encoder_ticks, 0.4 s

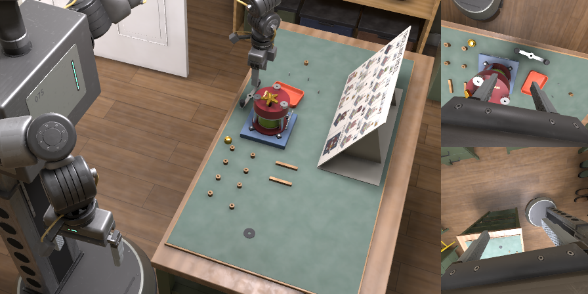R joints 158 37 -141 107 -78 46 -135, 440 -371 458, 0 0 -100, -99 -10 0, 110. L joints 113 61 -123 93 -76 10 -60, 487 515 178, 0 0 -100, 0 100 0, 70. Torso joints 845. Base. Camera 868 -813 1418, -23 61 -76, 93 37 2
3847,2473,449,3264,1163,2576,509,110,3330,2747,643,3109,1183,2158,1362,70,845,0,0,2048

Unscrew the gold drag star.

3845,2476,450,3269,1166,2572,514,110,3375,2637,607,3085,1200,2226,844,70,848,0,0,2048
